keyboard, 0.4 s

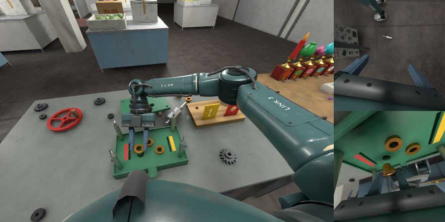R -100 414 236, -2 74 -68, 100 0 -4, 36. L -660 470 -308, 30 95 -3, -6 -1 -100, 110. Base. Head -12 45. Camera 1302, 0 70 71, 100 0 0

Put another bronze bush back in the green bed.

R> a1 f2 s1 k1 x4
